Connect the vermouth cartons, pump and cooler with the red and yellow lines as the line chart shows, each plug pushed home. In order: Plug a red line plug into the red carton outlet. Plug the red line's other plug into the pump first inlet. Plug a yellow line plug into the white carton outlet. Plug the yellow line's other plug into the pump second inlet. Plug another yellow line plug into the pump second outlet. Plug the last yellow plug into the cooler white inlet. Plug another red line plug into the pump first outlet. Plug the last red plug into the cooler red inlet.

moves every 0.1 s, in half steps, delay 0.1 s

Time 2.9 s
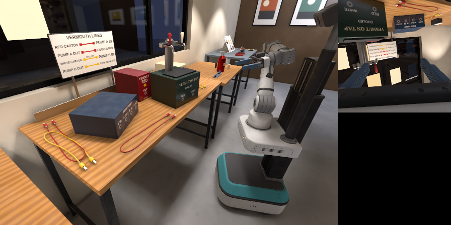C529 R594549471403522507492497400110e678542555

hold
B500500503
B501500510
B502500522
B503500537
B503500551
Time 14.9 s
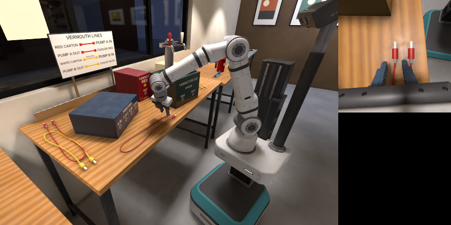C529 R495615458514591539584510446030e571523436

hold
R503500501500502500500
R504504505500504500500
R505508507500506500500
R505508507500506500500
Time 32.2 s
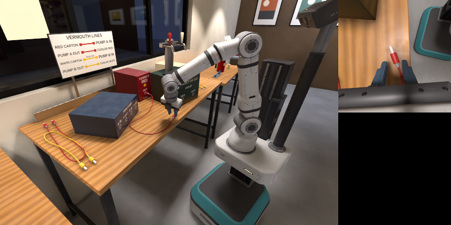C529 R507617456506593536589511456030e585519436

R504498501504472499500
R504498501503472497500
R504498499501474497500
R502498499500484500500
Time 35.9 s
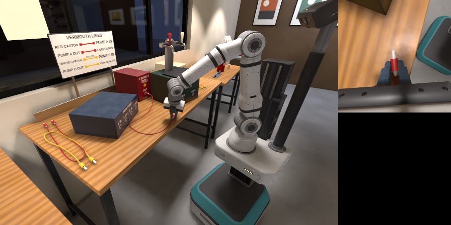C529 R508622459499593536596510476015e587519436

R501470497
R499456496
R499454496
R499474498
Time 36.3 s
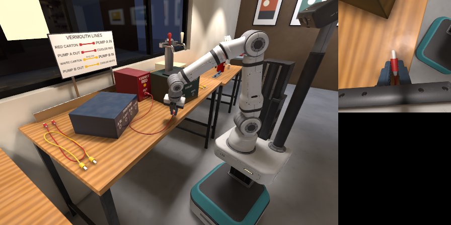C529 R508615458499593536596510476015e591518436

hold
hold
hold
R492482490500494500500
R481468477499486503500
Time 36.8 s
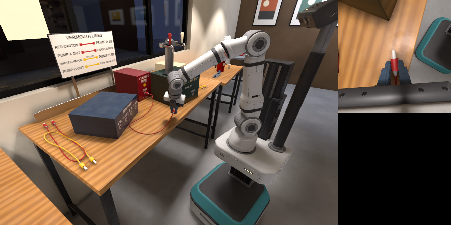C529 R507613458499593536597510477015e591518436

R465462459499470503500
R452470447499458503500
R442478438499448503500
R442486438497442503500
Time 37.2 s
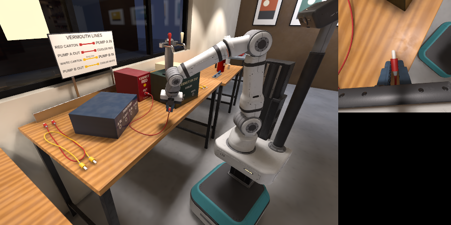C529 R497607446486594533599512508015e592518435

R445492441496440501500
R446496443498440501500
R447498445501440497500
R450502448503440497500
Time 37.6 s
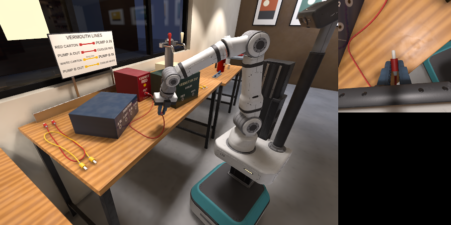C529 R486606434475594524587510549015e588519433

R449504450505442496500
R447506451505442496500
R442508450507440495500
R440510451508440497500
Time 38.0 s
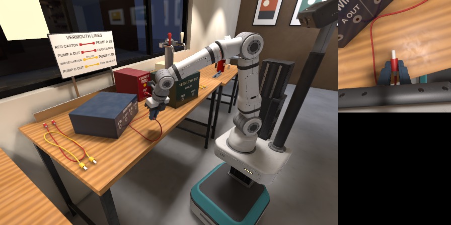C529 R475607424470594517560505580015e580521431

R436512450506440498500
R430516452504444499500
R427518460504450499500
R429518468504460499500
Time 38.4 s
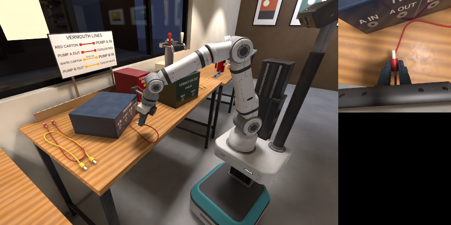C529 R463610416468594509530501596015e568525428

R442512485503476501500
R454508497501490502500
R475504502
hold
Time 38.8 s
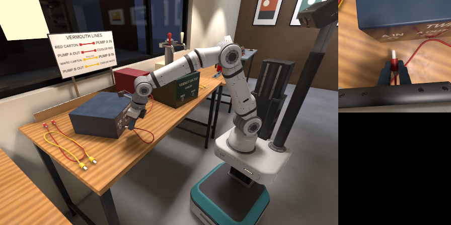C529 R453612414467594506519500598015e560529427

hold
hold
hold
R494498502
R489498506499498498500
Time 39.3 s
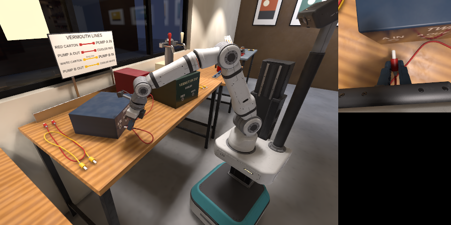C529 R453612414466594506519500598015e559529427

R486500507501496497500
R486500507
R486498503
R486498503
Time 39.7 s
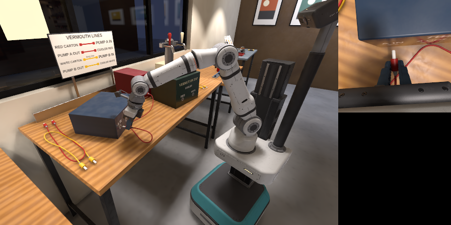C529 R450612415467594506517500599015e557531427

R486498503
R486500503
R480500505
R474500505
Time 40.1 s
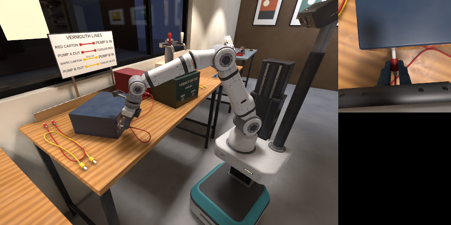C529 R448612415468594506517500599015e554532427

R468498507
R468498507
R474498505
hold
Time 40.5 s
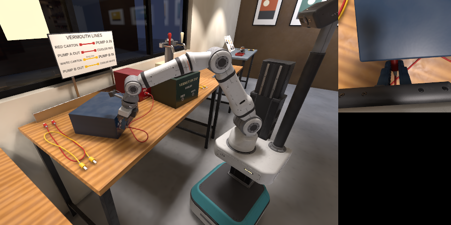C529 R444612416470595506517499599015e550535427

hold
hold
R494498502
R501498502
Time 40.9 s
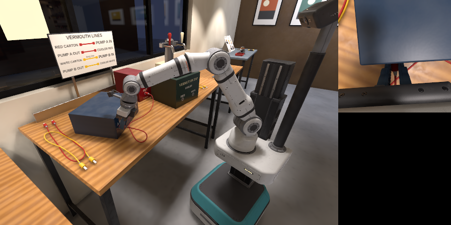C529 R443613416469595506517499598015e550535427

R503498501
hold
hold
R503496501500500500516
hold
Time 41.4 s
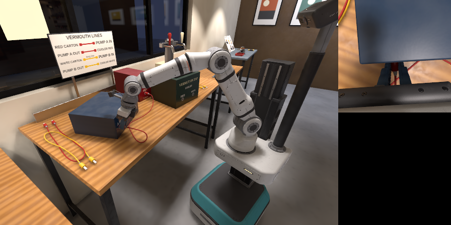C529 R443613416467594506517500599015e551534427

hold
hold
hold
hold
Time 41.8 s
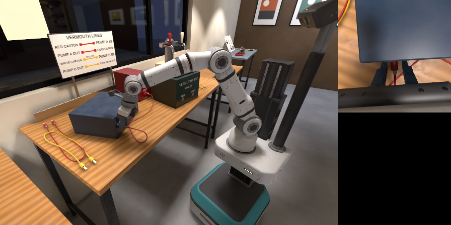C529 R444612416467594506517500599031e551534427

R506490500
R516470498
R538460506497506499500
R567466521493516498500
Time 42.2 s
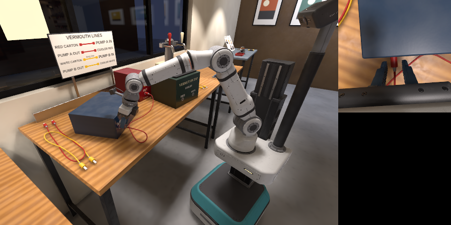C529 R447608416468594506518500598031e555531427

R589480536489524498500
R599488548489530498500
R602494555488534496500
R602498561485538495500
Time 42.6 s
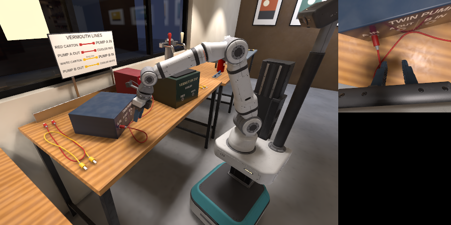C529 R466605426470595505537507592031e572523432

R603496563485542495500
R601494564485544495500
R599494565485546493500
R598494567485550493500
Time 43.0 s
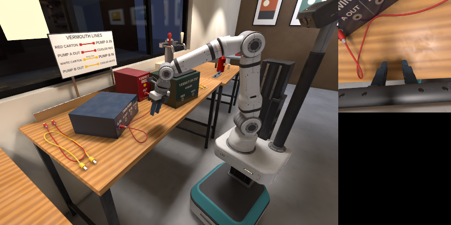C529 R487604439474596502563515576031e590518436

R596494568485552493500
R598492567486554490500
R597492570486556490500
R595492570486558490500
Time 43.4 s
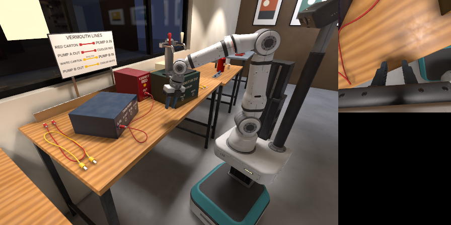C529 R509602454480598500590518540031e605517436

R593492571486558490500
R590492570488558489500
R588492569488558489500
R587492567488558489500
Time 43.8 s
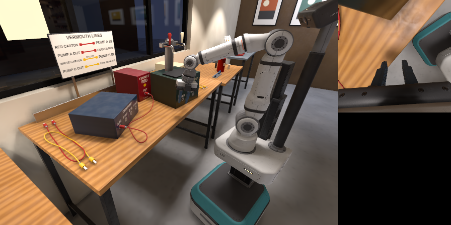C529 R527601468486599498599514500031e615517432

R585494567490558489500
R583492568491558486500
R582492569491558486500
R580492571491558486500
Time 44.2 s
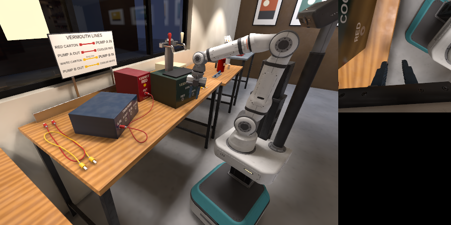C529 R542600480492600495593506464031e618518427

R580494571493558486500
R578494572493558486500
R577494575495558485500
R578494576494558483500
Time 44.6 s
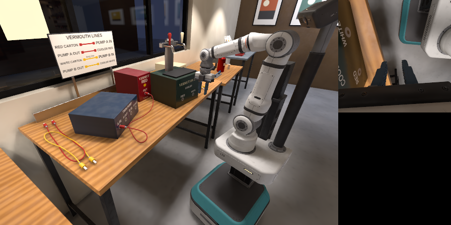C529 R558599494498600491571496430031e613517427

R576496577494558483500
R575496580494558483500
R574496582495556480500
R573496587497556480500
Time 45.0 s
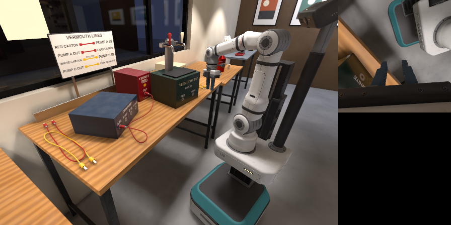C529 R573598509505599486537486408031e607517435

R568498591499556479500
R566500596499558479500
R556504603499556479500
R547508611499556479500
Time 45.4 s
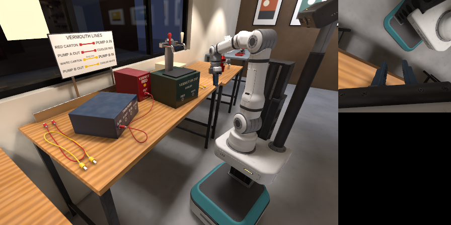C529 R587598530512597481491482402031e602518451

R532512614501552478500
R516516617501550478500
R496520616503548478500
R477524614503548478500
